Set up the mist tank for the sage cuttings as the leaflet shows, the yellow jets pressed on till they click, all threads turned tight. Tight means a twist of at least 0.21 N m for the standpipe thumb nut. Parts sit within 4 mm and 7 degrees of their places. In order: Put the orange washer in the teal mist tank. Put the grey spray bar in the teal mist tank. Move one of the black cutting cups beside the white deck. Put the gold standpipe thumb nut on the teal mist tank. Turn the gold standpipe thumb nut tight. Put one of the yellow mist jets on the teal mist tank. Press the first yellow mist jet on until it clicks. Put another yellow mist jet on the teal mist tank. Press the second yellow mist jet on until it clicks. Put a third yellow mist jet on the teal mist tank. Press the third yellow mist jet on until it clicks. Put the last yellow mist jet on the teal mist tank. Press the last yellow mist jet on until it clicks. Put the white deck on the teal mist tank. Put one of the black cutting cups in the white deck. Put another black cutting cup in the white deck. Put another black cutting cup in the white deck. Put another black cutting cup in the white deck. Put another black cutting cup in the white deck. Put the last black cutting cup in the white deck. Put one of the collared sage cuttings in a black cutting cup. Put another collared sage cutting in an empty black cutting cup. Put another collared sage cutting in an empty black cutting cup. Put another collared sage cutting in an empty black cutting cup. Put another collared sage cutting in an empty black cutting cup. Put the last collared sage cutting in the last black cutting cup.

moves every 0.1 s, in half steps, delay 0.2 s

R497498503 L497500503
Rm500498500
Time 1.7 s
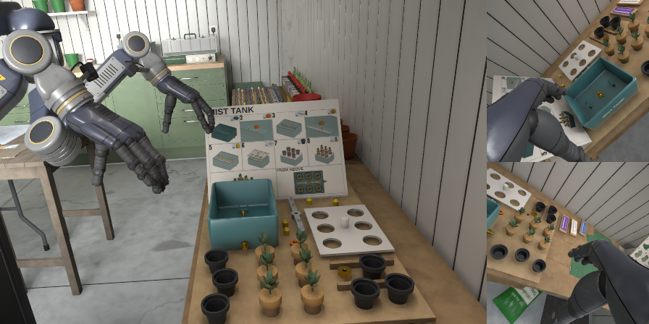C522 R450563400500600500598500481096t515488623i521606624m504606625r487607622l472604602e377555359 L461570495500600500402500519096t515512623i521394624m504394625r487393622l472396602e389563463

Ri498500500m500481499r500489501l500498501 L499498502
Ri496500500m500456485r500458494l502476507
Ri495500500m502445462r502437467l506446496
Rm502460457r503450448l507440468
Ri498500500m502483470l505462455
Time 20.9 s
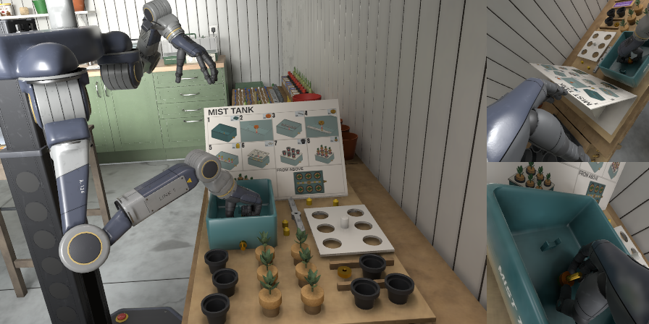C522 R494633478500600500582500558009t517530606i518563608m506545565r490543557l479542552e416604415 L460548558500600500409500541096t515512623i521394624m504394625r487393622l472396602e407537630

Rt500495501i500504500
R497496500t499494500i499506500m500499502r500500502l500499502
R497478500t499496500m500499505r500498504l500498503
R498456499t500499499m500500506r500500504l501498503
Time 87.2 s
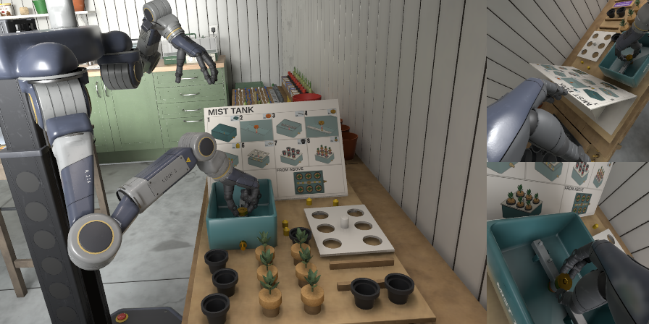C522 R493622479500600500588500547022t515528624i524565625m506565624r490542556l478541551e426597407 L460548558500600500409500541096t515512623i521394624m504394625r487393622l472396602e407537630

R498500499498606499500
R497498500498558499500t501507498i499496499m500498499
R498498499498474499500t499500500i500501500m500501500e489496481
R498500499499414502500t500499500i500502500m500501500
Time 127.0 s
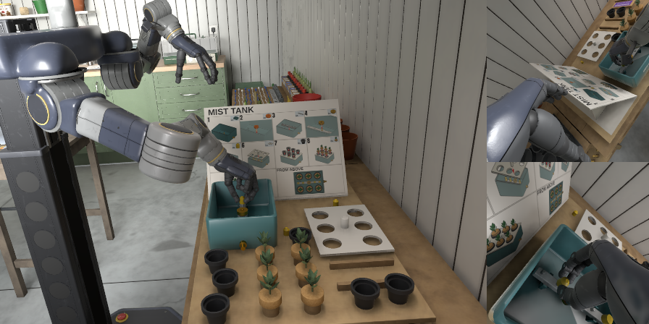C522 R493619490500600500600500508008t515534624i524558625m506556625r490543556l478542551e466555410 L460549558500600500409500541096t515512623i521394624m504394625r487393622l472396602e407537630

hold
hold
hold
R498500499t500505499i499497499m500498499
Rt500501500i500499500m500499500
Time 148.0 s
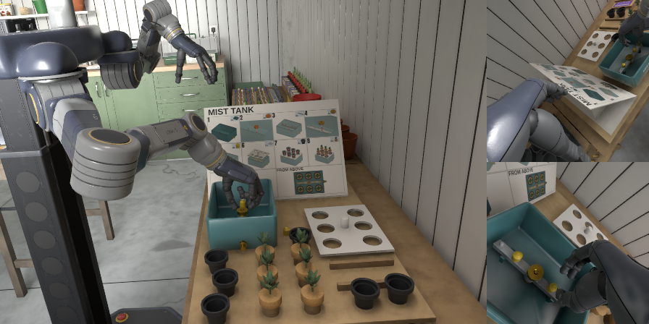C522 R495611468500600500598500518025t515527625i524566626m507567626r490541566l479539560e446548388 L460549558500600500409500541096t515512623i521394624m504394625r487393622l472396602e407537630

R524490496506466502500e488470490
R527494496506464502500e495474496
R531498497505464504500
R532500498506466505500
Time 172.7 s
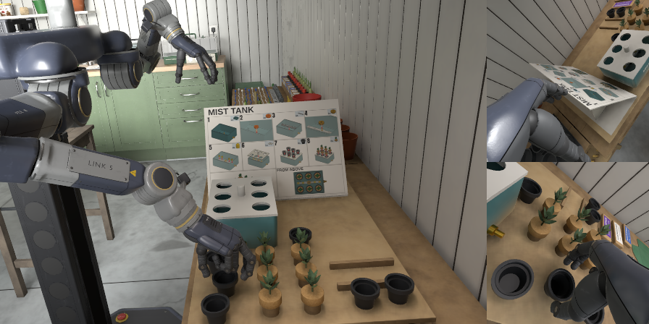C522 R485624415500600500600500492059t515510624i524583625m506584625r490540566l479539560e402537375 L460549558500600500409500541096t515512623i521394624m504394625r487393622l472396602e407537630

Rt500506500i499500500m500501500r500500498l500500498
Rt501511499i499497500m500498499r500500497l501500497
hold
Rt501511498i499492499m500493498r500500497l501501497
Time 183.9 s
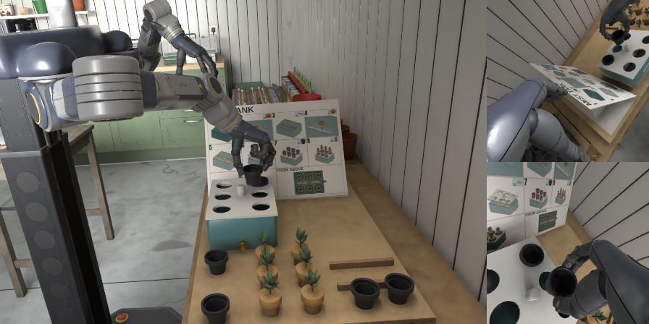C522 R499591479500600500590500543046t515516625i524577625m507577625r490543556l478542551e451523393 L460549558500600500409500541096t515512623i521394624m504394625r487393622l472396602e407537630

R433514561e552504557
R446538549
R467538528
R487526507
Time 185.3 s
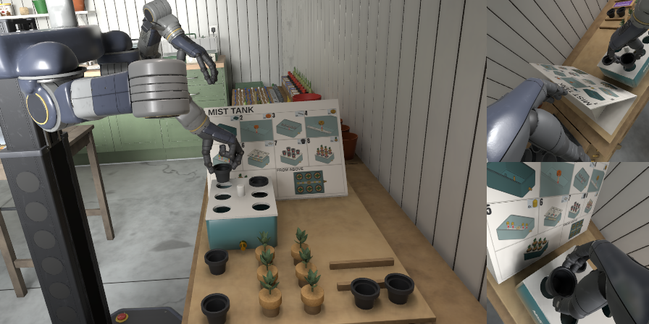C522 R481598496500600500590500543046t515516625i524577625m507577625r490543556l478542551e466527408 L460549558500600500409500541096t515512623i521394624m504394625r487393622l472396602e407537630

hold
hold
R498514499
R497530500
R497540500e508526509
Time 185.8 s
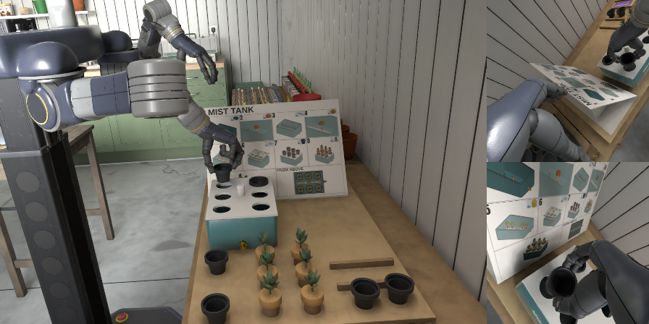C522 R482598496500600500590500543046t515516625i524577625m507577625r490543556l478542551e465527407 L460549558500600500409500541096t515512623i521394624m504394625r487393622l472396602e407537630

R498542499e507528508
R498532499t502511498r500501500e505520504
R498518499t502509499i500496500m500496500
R498508499t500503500i500499500m500499500r500500499
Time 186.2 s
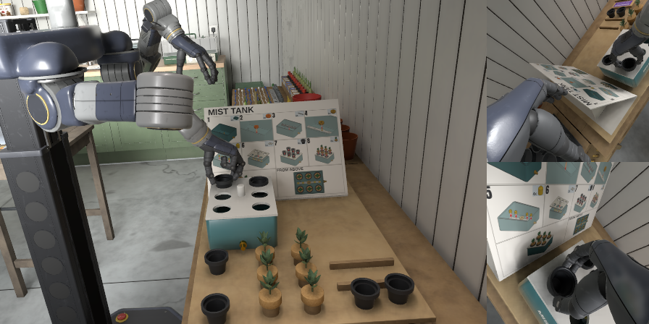C522 R481606496499600500590501543046t515516625i524577625m507577625r490543556l478542551e467532409 L460549558500600500409500541096t515512623i521394624m504394625r487393622l472396602e407537630

R497504497t499499500i500501500m500501500r500499500
R497502497t499498500i500502500m500502500
R498502499500502500500t500497500i500503500m500503500
R498502499t500496500i500504500m500504500
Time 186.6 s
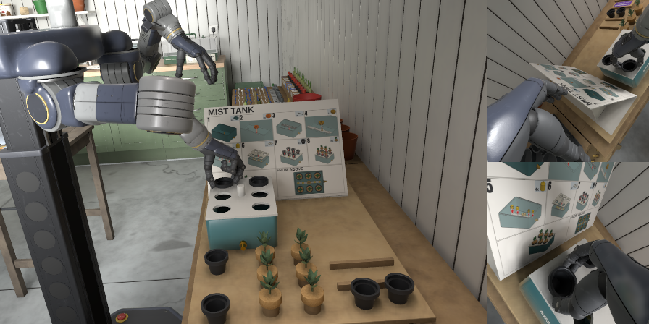C522 R482608496500600500590500543049t515515625i524578625m507578625r490542556l478542551e467534409 L460549558500600500409500541096t515512623i521394624m504394625r487393622l472396602e407537630

Rt500495500i500506500m500506500r500499504l500499504
Rt500495500i500506500m500506500r500499503l500499503
Rt500496500i500505500m500505500r500499507l501498506
R498498499t500499500m500504500l500499503
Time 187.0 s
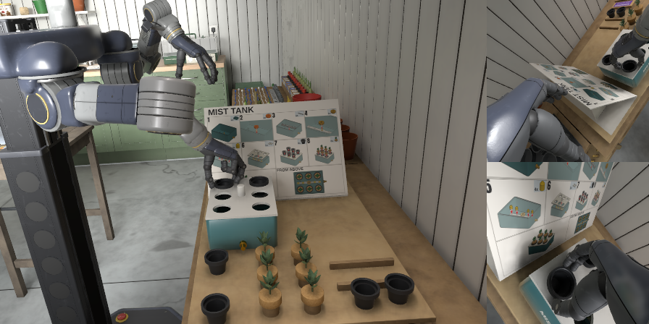C522 R482608496500600500590500543057t515511625i524582625m507583625r490541558l478541553e467534409 L460549558500600500409500541096t515512623i521394624m504394625r487393622l472396602e407537630

R498476496t500501500l500500503
R498454490t500499500i500502500r500500502l500500502
R494448462i500501500r500500502l501499502e464452458
R494454428i500499500m500499500l501500501e432448428
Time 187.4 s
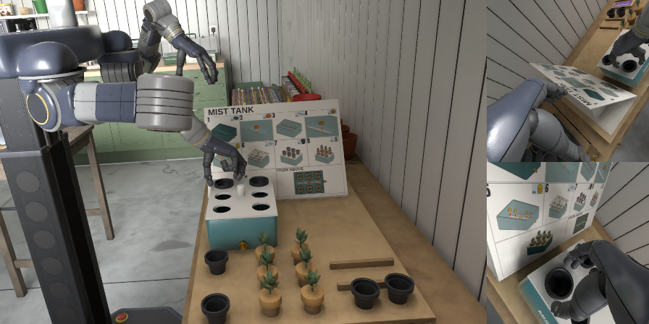C522 R482605495500600500591500543063t515509624i524586625m507587625r490541564l478540557e467533408 L461549558500600500409500541096t515512623i521394624m504394625r487393622l472396602e407537630

R492476404i500499500r500500501l501500501e405462411
R492500391e384496405
R494512390e372514410
R494512393
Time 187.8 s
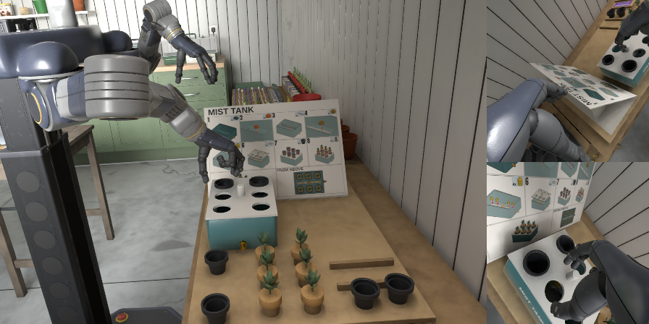C522 R481598479500600500590500543064t515508625i524586625m507587625r490541565l479539559e453524395 L460549558500600500409500541096t515512623i521394624m504394625r487393622l472396602e407537630

R494512393
R494512393e373472470
R494516393e384480484
R495526398e407496492
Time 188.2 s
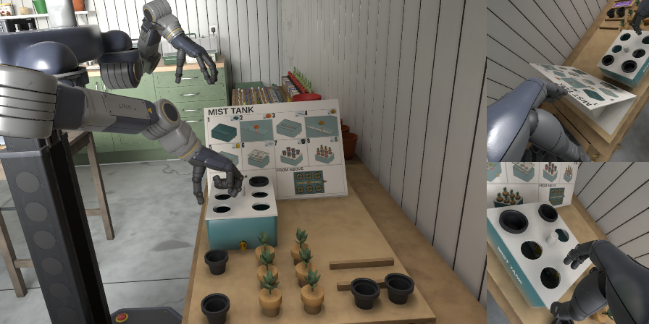C522 R480600458500600500590500543064t515508625i524586625m507586625r490541566l479539559e424523379 L460549558500600500409500541096t515512623i521394624m504394625r487393622l472396602e407537630

R494550421e435534489
R496568448
R498554473
R499528492
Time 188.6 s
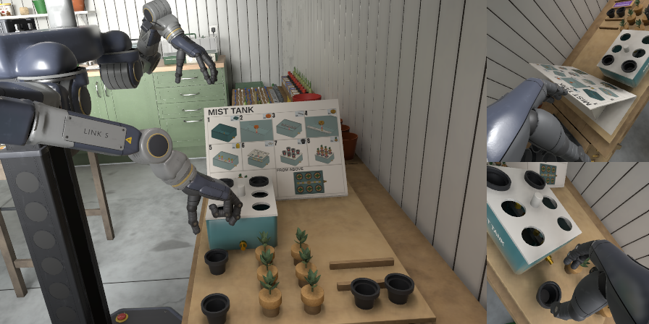C522 R478609436500600501591500542064t515508625i524586625m507586625r490541566l479539559e403524376 L460549558500600500409500541096t515512623i521394624m504394625r487393622l472396602e407537630

R497510500
hold
R497500500
hold
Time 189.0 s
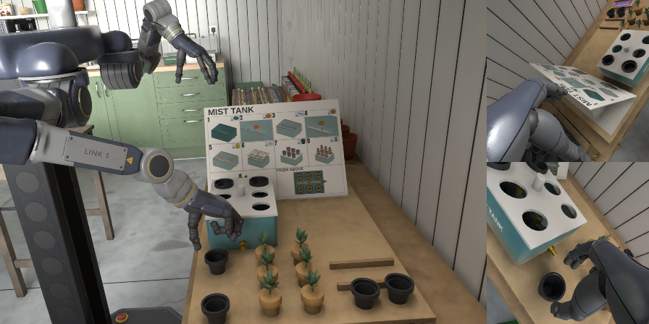C522 R479615434500600500590500543064t515508625i524586625m507586625r490541566l479539559e402530375 L461549558500600500409500541096t515512623i521394624m504394625r487393622l472396602e408537630

R498502499
R500512500
R502526501
R502538501
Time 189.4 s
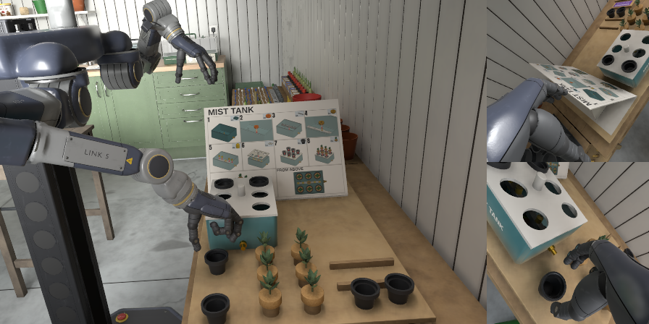C522 R479616433500600500590500543064t515508625i524586625m507586625r490541566l479539559e402530375 L460549558500600500409500541096t515512623i521394624m504394625r487393622l472396602e408537630

R499540502t500503500i500496500m500496500
R497530500t500511500i500488500m500488500
R498516499t500511500i500488500m500488500
Rt500501500i500499500m499500500
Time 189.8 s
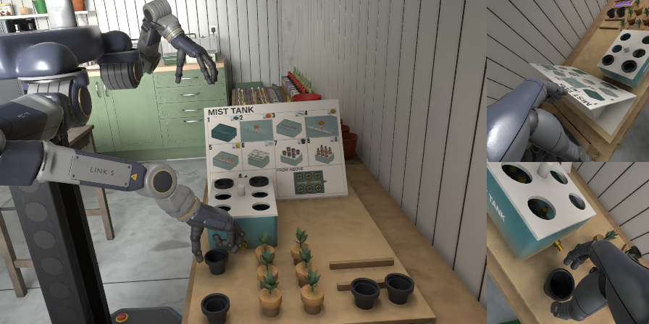C522 R479624434500600500590500543060t515509625i524584625m507584625r490541566l479539559e403539375 L460549558500600500409500541096t515512623i521394624m504394625r487393622l472396602e408537630

R497500500498498499500t501504500i499500500m500501500r500500499l500500499
Rt501509498i499498499m500499499r500500497l500500497
Rt501511498i499495499m500495499
Rt500511498i500492499m500493499r500500497l501500497
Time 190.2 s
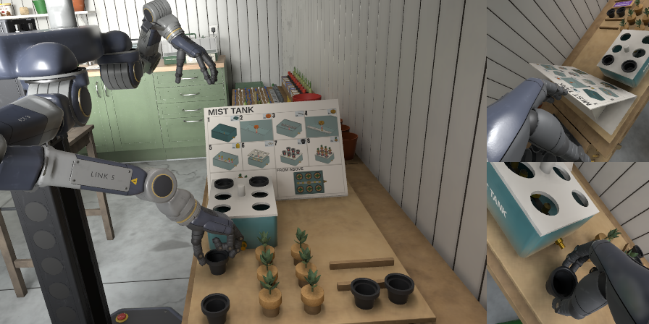C522 R479625433500600499590500543050t515515625i524579626m506579625r490541565l479539559e403541375 L460549558500600500409500541096t515512623i521394624m504394625r487393622l472396602e408537630

Rt500510499r500500497l501501498
Rl501501498
Rr500500497l500500498
Rt501511499l500500498
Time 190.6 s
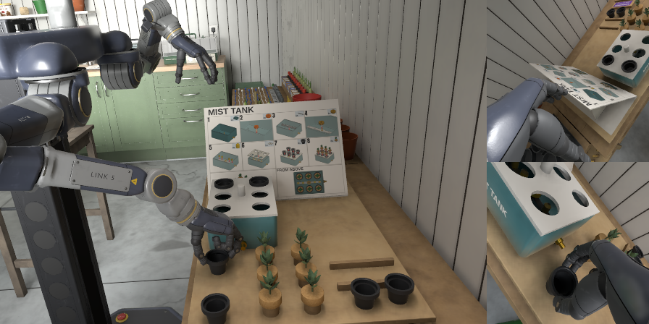C522 R479625433500600499590500543046t515516624i524577625m506577625r490540561l479540555e402541375 L460549558500600500409500541096t515512623i521394624m504394625r487393622l472396602e408537630

Rr500501497l500500498
hold
R499500502
Rr499501498l500501499
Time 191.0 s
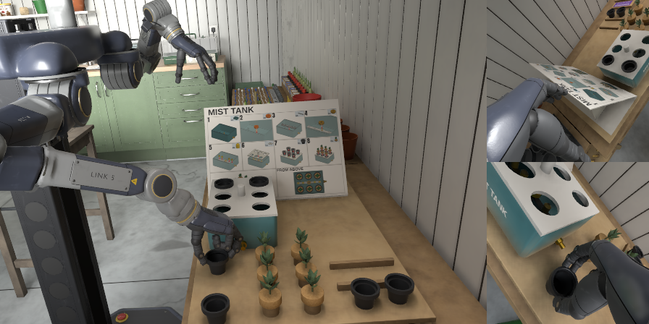C522 R479625433500600500590500543046t515516624i524577625m506577625r490541558l479540553e402541375 L460549558500600500409500541096t515512623i521394624m504394625r487393622l472396602e408537630

hold
hold
R497476500
R499448502
R502422507
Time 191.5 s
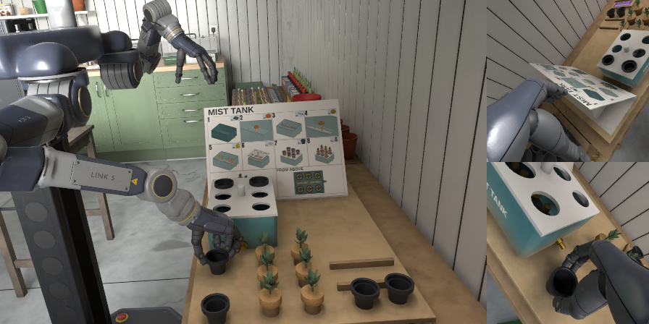C522 R479625434500600499590500543046t515516624i524577625m506577625r490542556l478541551e403541375 L460549558500600500409500541096t515512623i521394624m504394625r487393622l472396602e408537630

R507408516e514410508
R517410537500498500500e536422513
R531424558500494500500e555454511
R541446574502490501500e575506506
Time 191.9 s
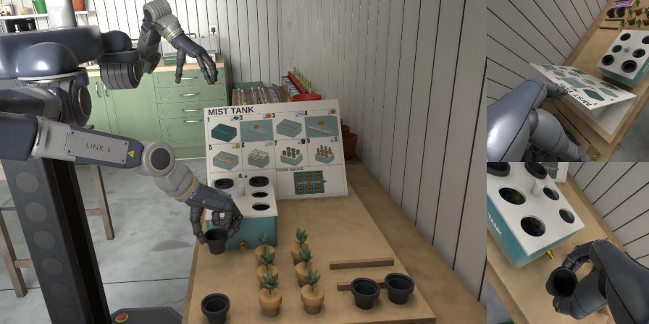C522 R480610435500600499590500543046t515516624i524577625m506577625r490542556l478541551e404526376 L460548558500600500409500541096t515512623i521394624m504394625r487393622l472396602e408537630

R549466583502490501500e596526511
R551478587501490498500e611516525
R551480590500490497500e612506536
R550482591501490498500e606504544
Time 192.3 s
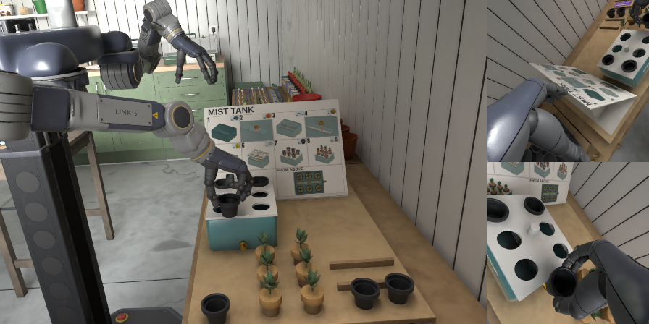C522 R489597450500600500587501549046t515516624i524577625m506577625r490542556l478541551e420523378 L460549558500600500409500540096t515512623i521394624m504394625r487393622l472396602e408537630

R548486590500490500500e600504552
R544500579500492500500e585510550
R537514566501494498500e569520548
R520520536501496498500
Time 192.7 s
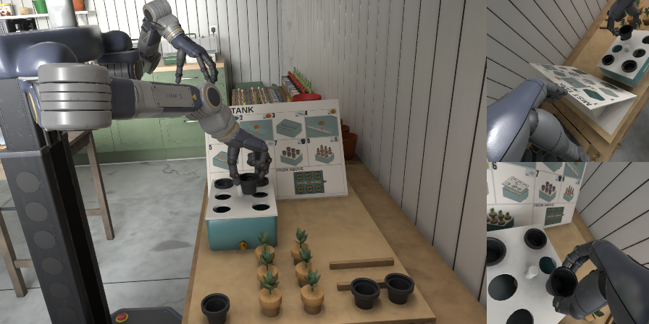C522 R499594468500600500584500555046t515516624i524577625m506577625r490542556l478541551e444524387 L460549558500600500409500541096t515512623i521394624m504394625r487393622l472396602e407537630

R504518511
hold
R497502497
hold
